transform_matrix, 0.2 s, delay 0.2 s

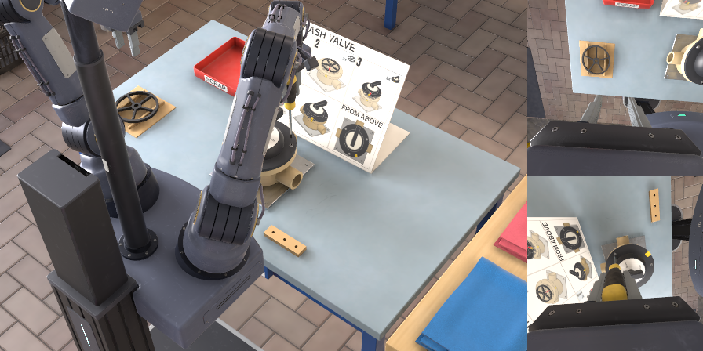R 458 -42 278, 0 0 -100, -99 14 0, 29. L 326 376 308, 0 0 -100, -1 -100 0, 46. Base. Camera -645 -980 1540, 50 47 -73, 65 -76 -5
right matrix: -0.141 -0.990 -0.002 0.458 -0.990 0.141 0.000 -0.042 0.001 0.002 -1.000 0.278; gripper: 0.029
left matrix: 1.000 -0.006 0.000 0.326 -0.006 -1.000 -0.001 0.376 0.000 0.000 -1.000 0.308; gripper: 0.046
base: 0.000 0.000 0.000

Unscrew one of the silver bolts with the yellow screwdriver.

right matrix: -0.141 -0.990 -0.002 0.457 -0.990 0.141 -0.001 -0.042 0.001 0.002 -1.000 0.262; gripper: 0.000
base: 0.000 0.000 0.001
